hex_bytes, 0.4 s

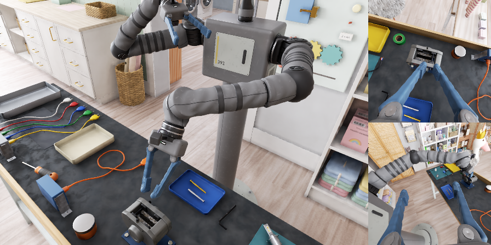R 34 293 931, 49 41 -77, -84 1 -54, 124. L -84 570 467, -32 81 -49, -83 1 56, 18. Camera 735, 1 59 81, 100 -1 0

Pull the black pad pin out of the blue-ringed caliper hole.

8008008008008008000006A881986CA3F882A87DA0
